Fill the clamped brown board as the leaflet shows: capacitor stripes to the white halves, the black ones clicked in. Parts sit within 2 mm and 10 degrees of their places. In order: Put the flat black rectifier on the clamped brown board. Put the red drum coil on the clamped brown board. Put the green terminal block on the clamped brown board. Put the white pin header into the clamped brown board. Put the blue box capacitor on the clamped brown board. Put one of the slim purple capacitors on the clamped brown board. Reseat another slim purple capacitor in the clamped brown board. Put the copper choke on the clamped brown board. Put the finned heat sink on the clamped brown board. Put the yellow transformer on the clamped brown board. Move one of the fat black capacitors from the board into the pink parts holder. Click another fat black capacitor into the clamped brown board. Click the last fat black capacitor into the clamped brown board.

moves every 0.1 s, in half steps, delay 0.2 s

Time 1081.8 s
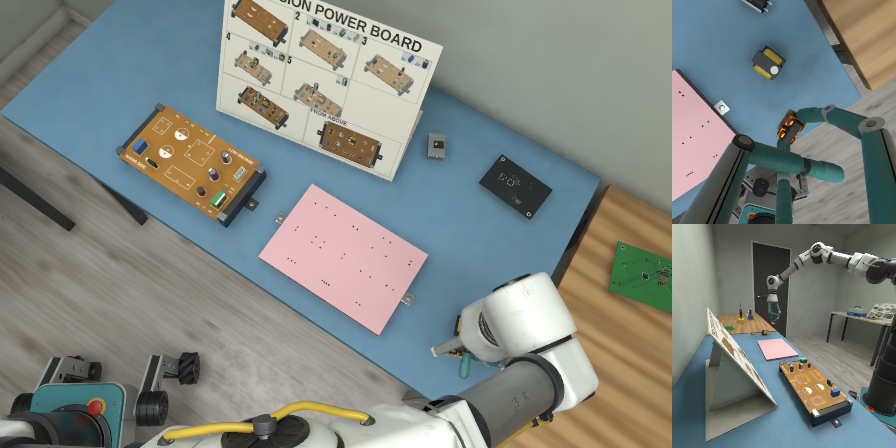C570 R559713275500600500482500402052t500554654i519511700m482510700e491592235

B505504520
B508508534
B510511547
B513514557
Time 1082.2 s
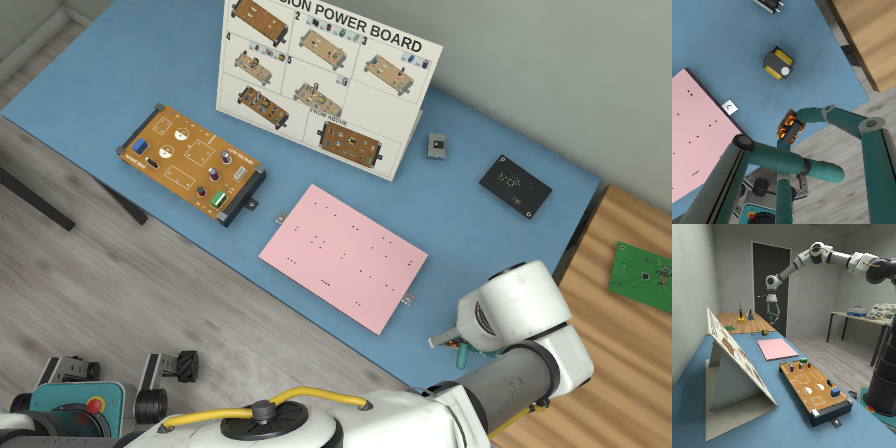C570 R556713285499600501486500401052t500554654i519511700m482510700e489592245

B515515565
B516516570
B516517573
B516517571
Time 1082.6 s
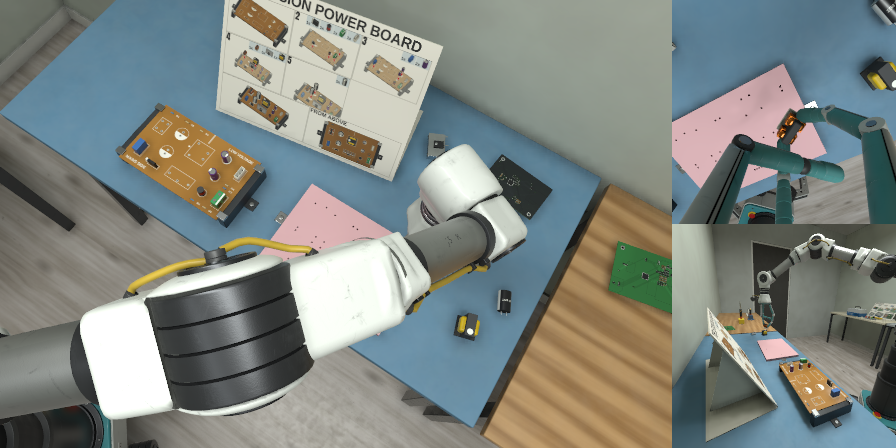C570 R536713327499600500504500400052t500554654i519511700m482510700e477591276

B515515567
B513513560
B511511550
B509509537
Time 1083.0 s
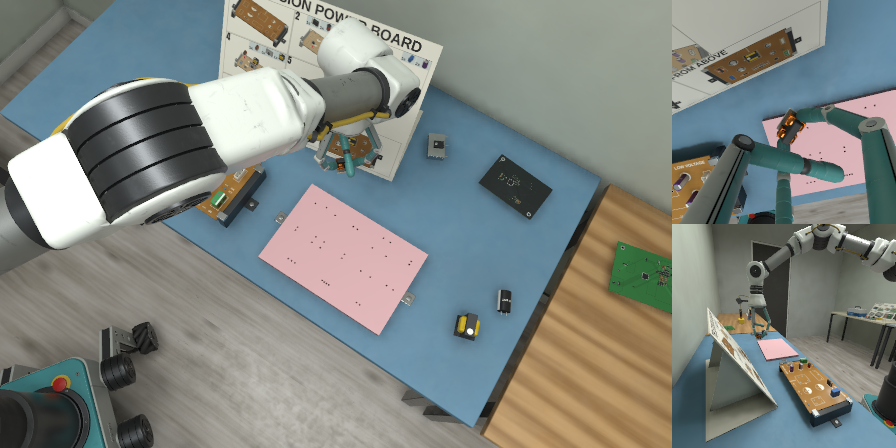C570 R504713370500600500525500403052t500554654i519511700m482510700e457592307

B506506524
hold
hold
hold
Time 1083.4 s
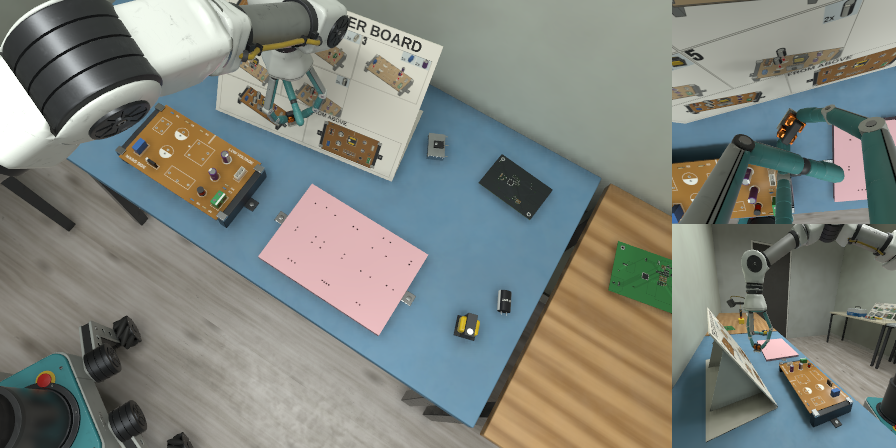C570 R485713388500600500535500406052t500554654i519511700m482510700e448592319

hold
hold
hold
hold
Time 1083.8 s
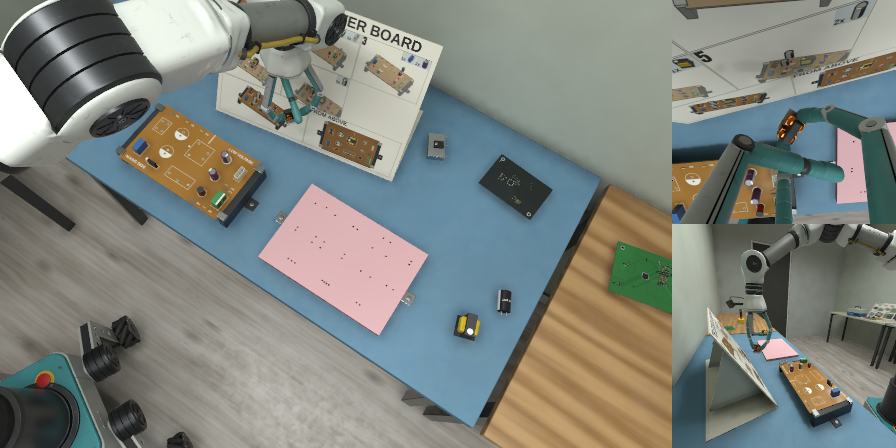C570 R486713388499600500535500406052t500554654i519511700m482510700e449592318

hold
hold
R449484500500486500500
R400476504500474500500
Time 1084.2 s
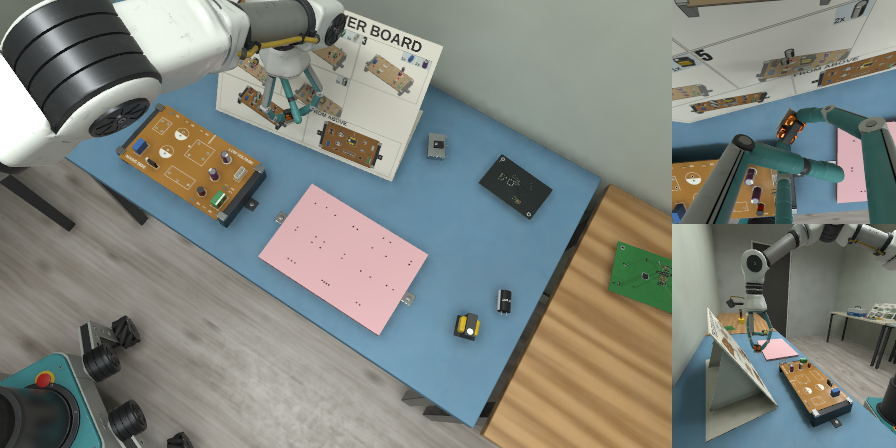C570 R486713387499600500535500406052t500554654i519511700m482510700e449592318

R359474506500464500500
R348484506500460500500
R346492507501460502500
R347498509499460503500
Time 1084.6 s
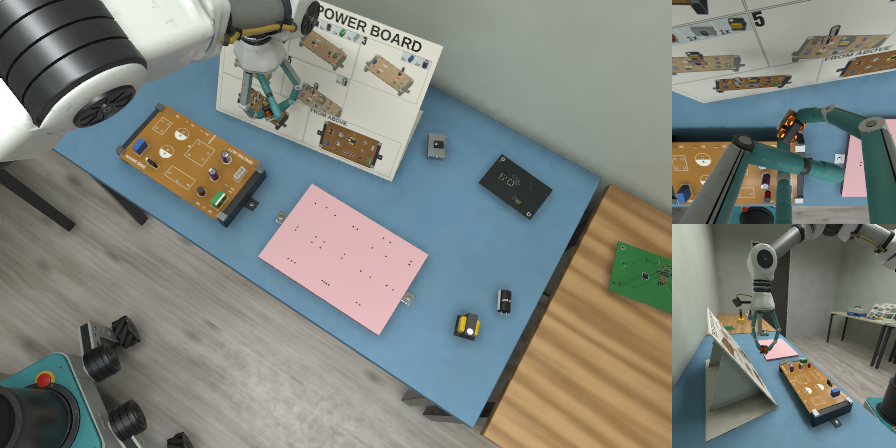C570 R469710388500600500549500413052t500554654i519511700m482510700e445583317

R348498506499460503500
R348500506499460503500
R352512506499460503500e477504540
R361530507499462503500e478520551
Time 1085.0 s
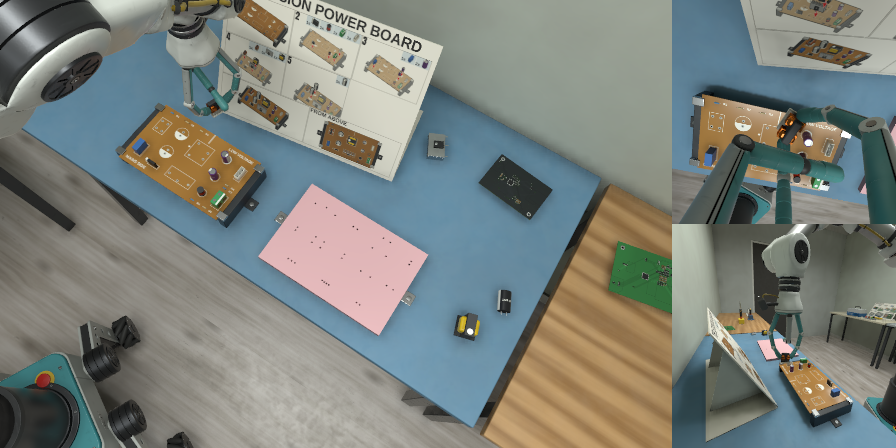C570 R442710390499600499569500427052t500554654i519511700m482510700e440579320

R387558505501470502500
R419578501501478502500
R455574499
R481554498
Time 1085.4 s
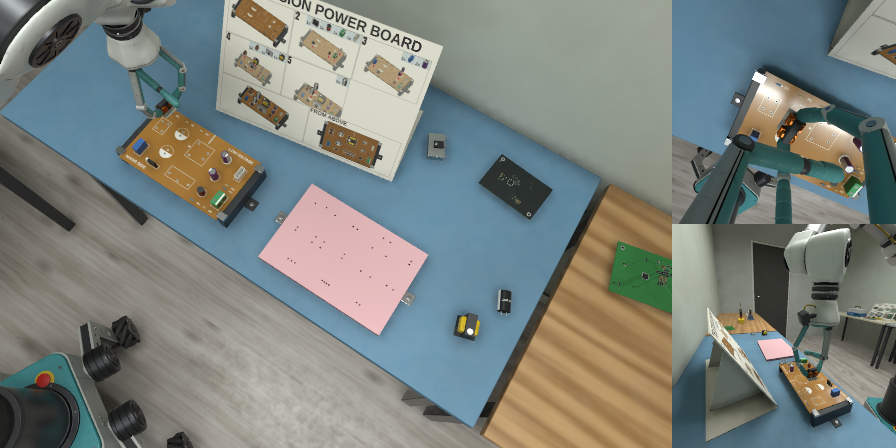C570 R420717392499600499582500443052t500554654i519511700m482510700e436583330

R495528498
hold
hold
hold
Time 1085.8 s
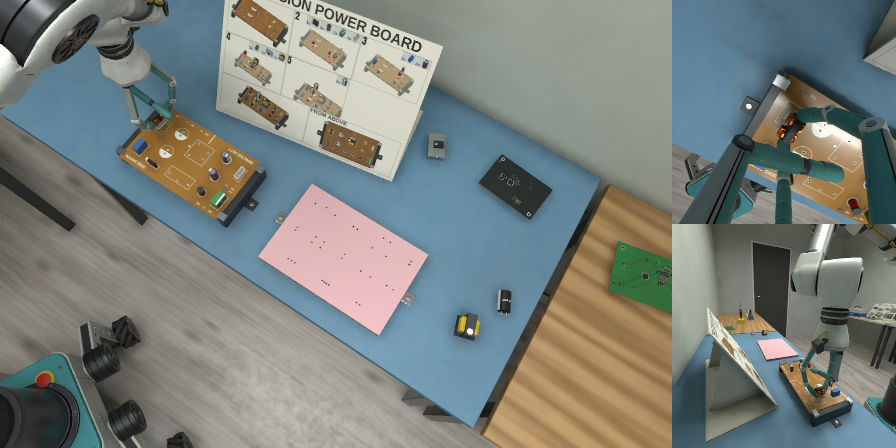C570 R416727392499600499584501446052t500554654i519511700m482510700e436588333

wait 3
R498496496
hold
hold
R500500496
R500504496
R500508496498500501500
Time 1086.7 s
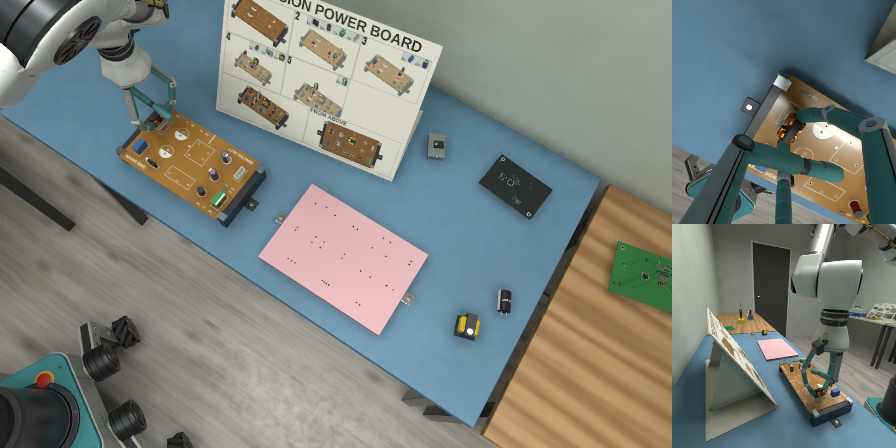C570 R416727392498600499584501446052t500554654i519511700m482510700e436588333

R501508497
R499506498
R499502498
hold
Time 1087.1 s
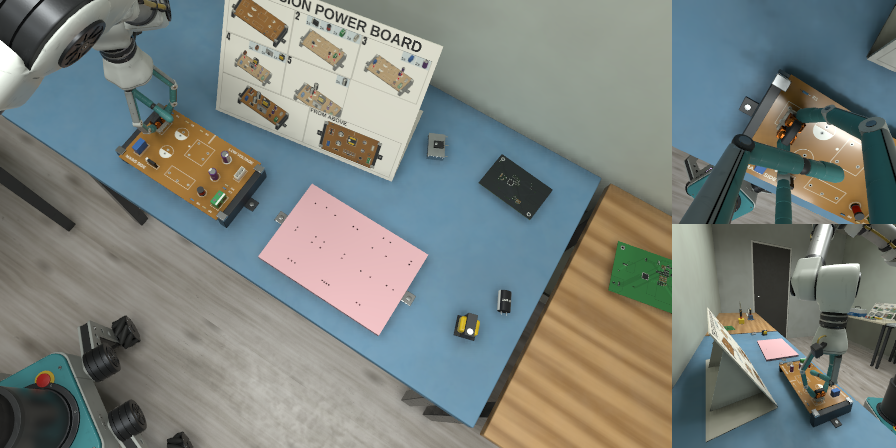C570 R416728391498600498584501446051t500554654i518511700m481510700e437589334

hold
R499492498
R499486498
hold
R498490496
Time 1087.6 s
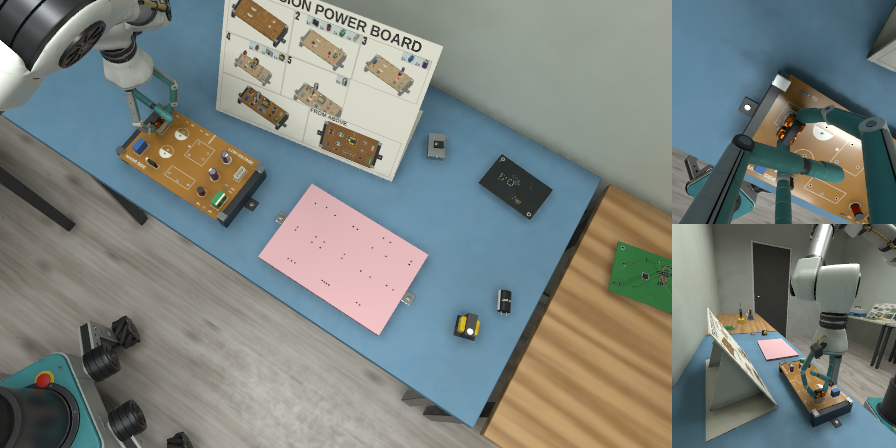C570 R416728391498600498584501446052t500554654i518511700m481510700e437589333

hold
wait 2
R501500497502500499500
R501504497504500498500
R501508497
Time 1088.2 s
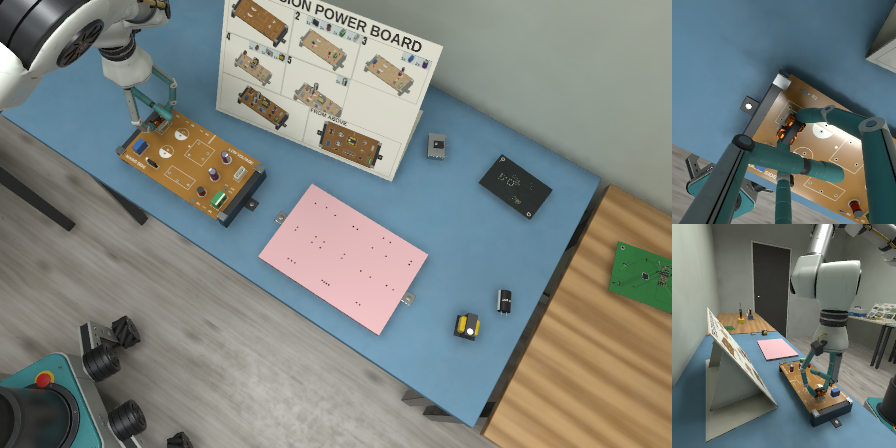C570 R416727391498600498584501446052t500554654i518511700m481510700e437588333

R499510498
hold
hold
hold
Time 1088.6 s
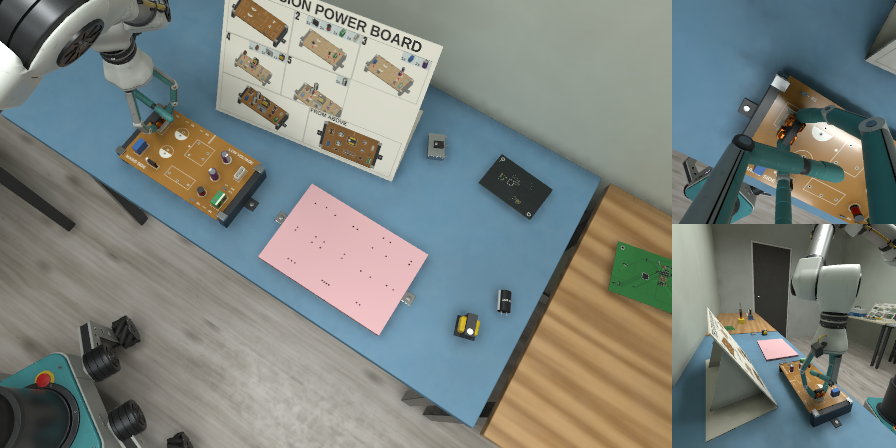C570 R416729392499600500584501446052t500554654i518511700m481510700e436589334

R498492496
R498486496
hold
hold
hold
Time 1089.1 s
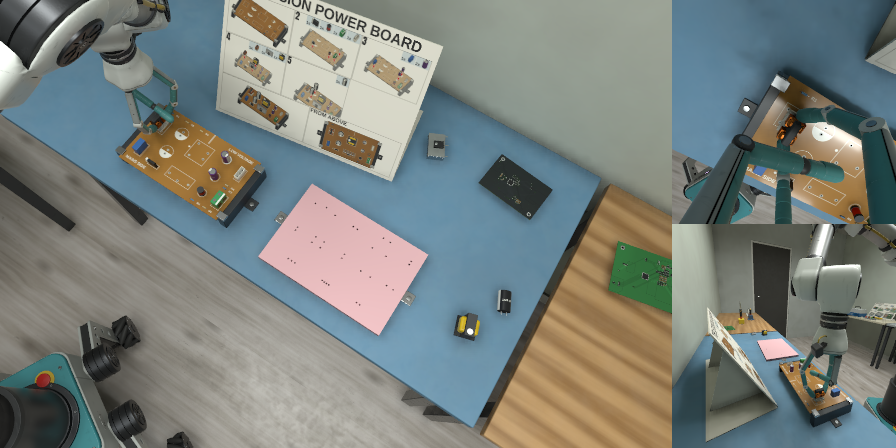C570 R416728392499600500584501446052t500554654i518511700m481510700e436588333

hold
R501498497502502504500
R500502496503504505500
R500506496
R499508498
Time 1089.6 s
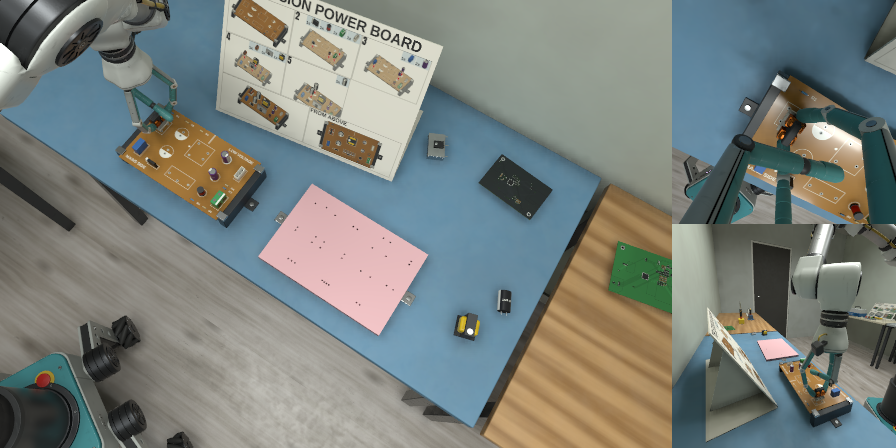C570 R416727391498600500584502446052t500554654i518511700m481510700e437589332

R499506498
hold
hold
R499494498
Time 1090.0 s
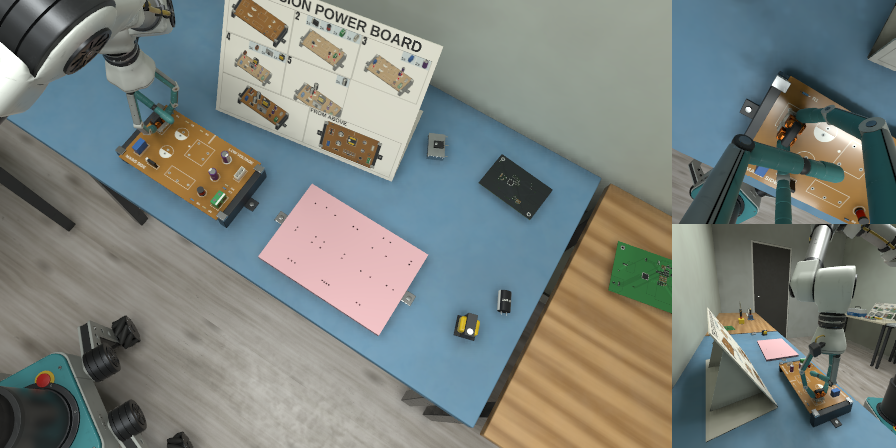C570 R416729391496600501583503445052t500554654i518511700m481510700e438590332

R499488498
R499486498
hold
hold
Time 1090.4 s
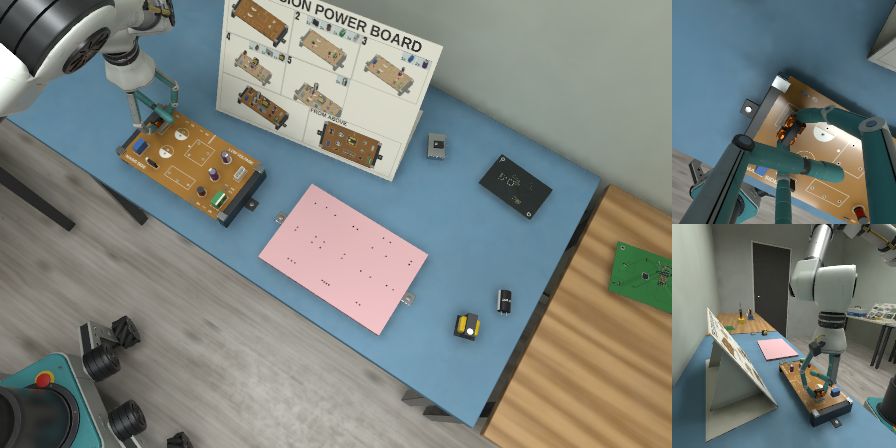C570 R416728392496600501583503445052t500554654i518511700m481510700e438589332

hold
R499500498501500502500
R500502500502498504500
R500506500
R500508500
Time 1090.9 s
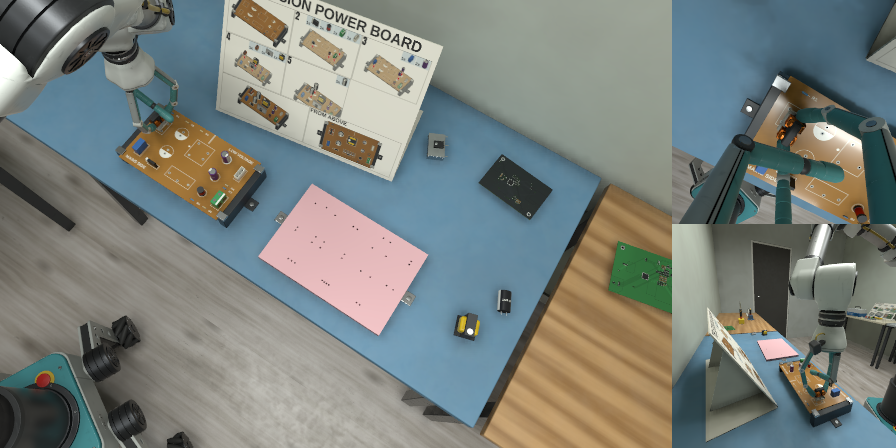C570 R416728392495600501583504445052t500554654i518511700m481510700e439589331

R499506498
hold
hold
hold
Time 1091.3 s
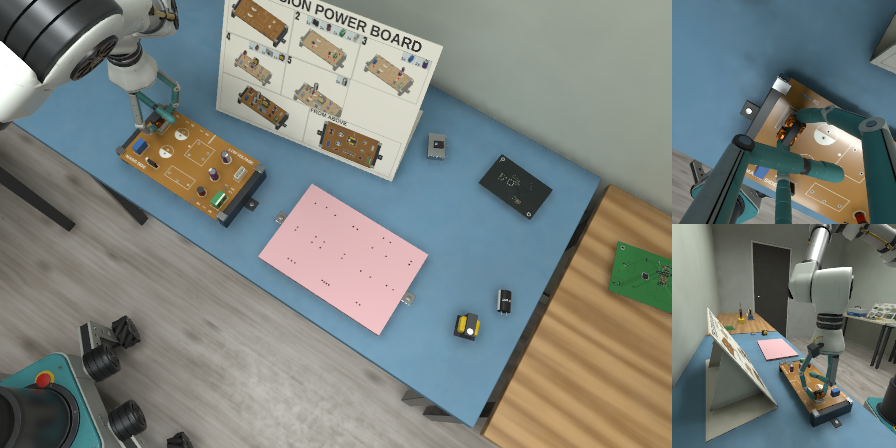C570 R416729392495600501584505446052t500554654i518511700m481510700e439591331

R501500497
R499502498
R499504498
R498504496
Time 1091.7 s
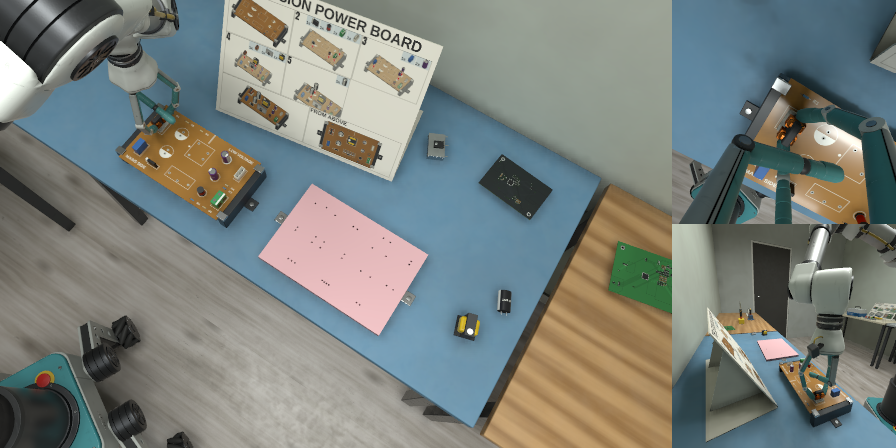C570 R416730392495600501584505446052t500554654i518511700m481510700e439591332

hold
hold
Ri504502500m496502500
Ri503502500m497502500
Rm497502500
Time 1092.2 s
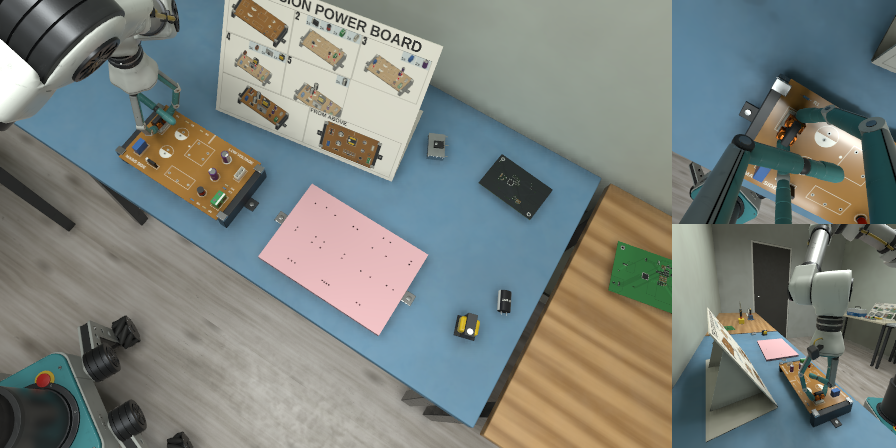C570 R416730392495600501584505446052t500554654i518511700m481510699e439592332

Ri502502500m497502500
Ri502501500m498501500
Rm499501500
hold
hold
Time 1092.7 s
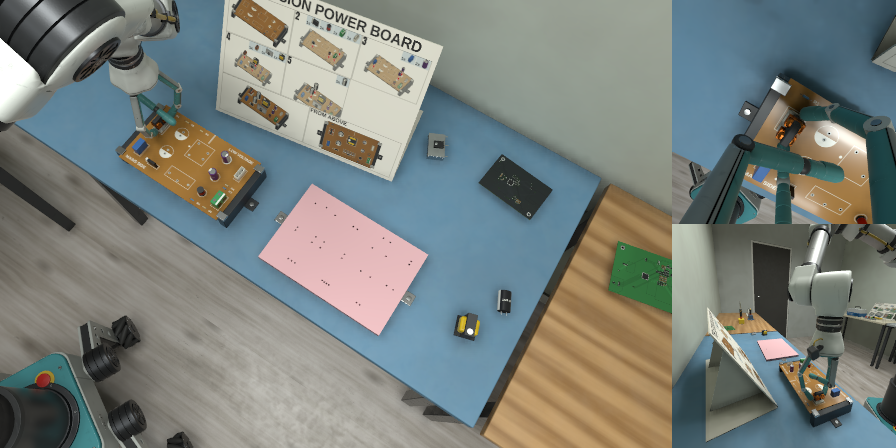C570 R416731392495600501584505446059t500554654i523514700m477513700e439592332

hold
R499472498
R499448498
R499422498
R498412496e494452474
R498406496e492450470
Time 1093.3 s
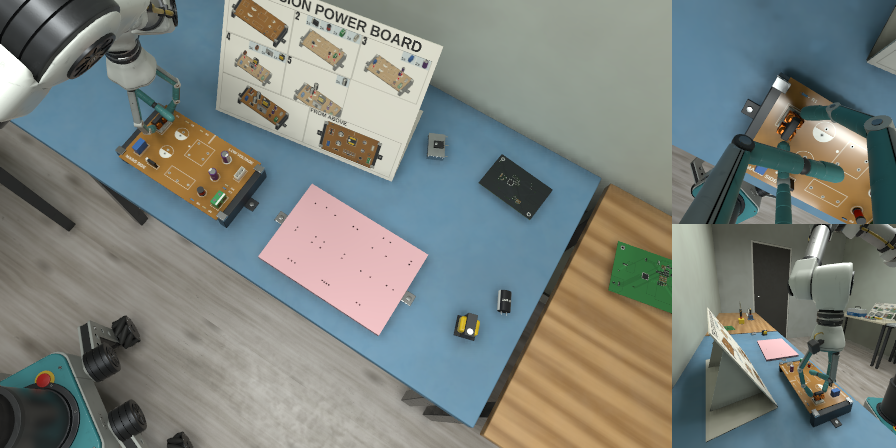C570 R416726392495600501584505446059t500554654i523514700m477513700e439589331

R498410496e494456469
R498436496e499476479
Re503494492
hold
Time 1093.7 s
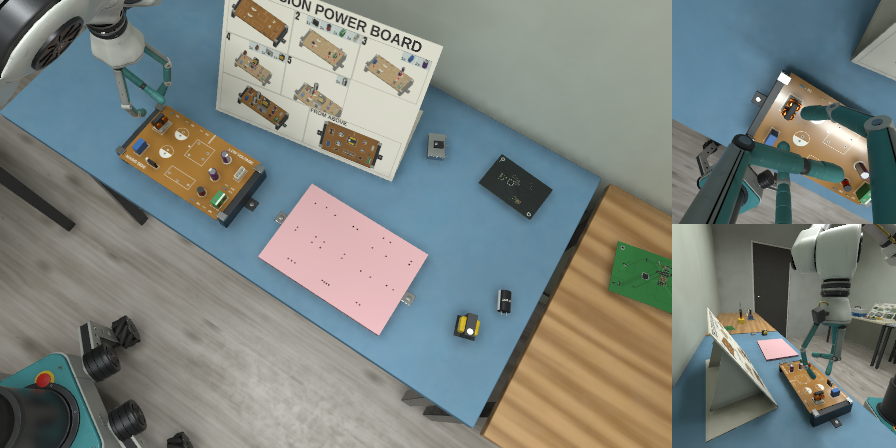C570 R416709392495600502584505446059t500554654i523514700m477513700e437577324

hold
hold
hold
B497497500
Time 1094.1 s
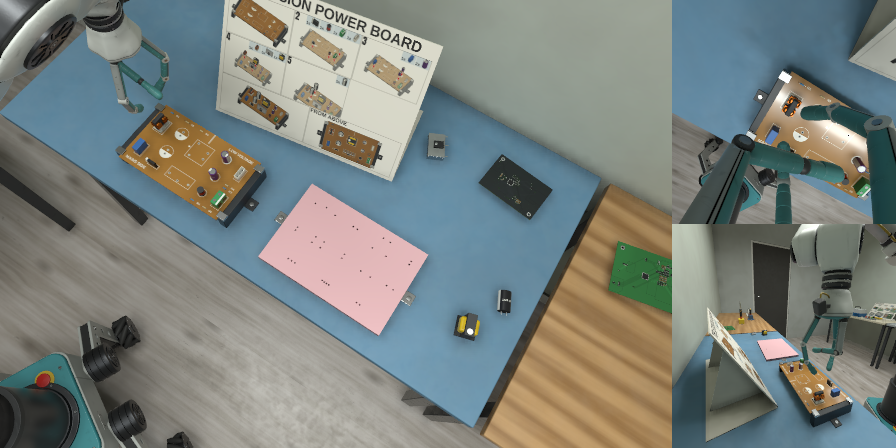C570 R416708392495600501584505446059t500554654i523514700m477513700e437577324

B492492500
B487486500
B481480500
B476475500
